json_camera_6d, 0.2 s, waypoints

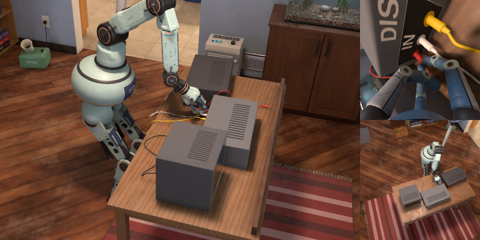R 127 -55 2229, 68 58 45, -69 30 65, 20, tips 0 28 102, 9 10 144, -8 9 144. Base. Camera 1307, 3 -81 -58
{"arm": {"position": [0.127, -0.055, 2.229], "rotation": [-0.243, 0.756, -0.608, -0.692, 0.304, 0.655], "gripper": 0.020, "thumb": [0.000, 0.028, 0.102], "index": [0.009, 0.010, 0.144], "middle": [-0.008, 0.009, 0.144]}, "base": [0.000, 0.000, 0.000]}

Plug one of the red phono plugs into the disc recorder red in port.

{"arm": {"position": [0.129, -0.054, 2.227], "rotation": [-0.243, 0.755, -0.609, -0.687, 0.309, 0.658], "gripper": 0.004, "thumb": [0.000, 0.028, 0.102], "index": [0.002, 0.004, 0.141], "middle": [0.000, 0.002, 0.139]}, "base": [0.000, 0.000, 0.000]}
